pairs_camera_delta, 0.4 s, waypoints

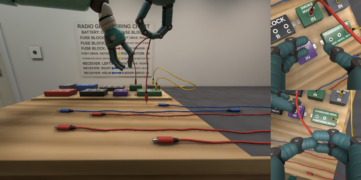R 53 -175 307, -15 80 58, 96 -3 28, 0, tips 0 -6 129, 12 3 130, -12 4 131. L -45 -112 412, 34 80 50, 86 -4 -51, 26, tips 0 22 145, 12 -21 146, -12 -21 147. Base. Head 0 13. Camera 127, 0 -98 -22

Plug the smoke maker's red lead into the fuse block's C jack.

R: position x=-8 y=+11 z=+1 rotation rx=+0.0 ry=+0.0 rz=-0.1 thumb thumb_x=+0 thumb_y=+4 thumb_z=-3 index index_x=+0 index_y=-2 index_z=-1 middle middle_x=+0 middle_y=-3 middle_z=-2 | L: position x=-7 y=+19 z=-69 rotation rx=+1.3 ry=+1.8 rz=-1.9 grip=+1 thumb thumb_x=+0 thumb_y=+0 thumb_z=+0 index index_x=+0 index_y=+0 index_z=+0 middle middle_x=+0 middle_y=+0 middle_z=+0 | base forward=+0 left=+0 turn_left=+0.0
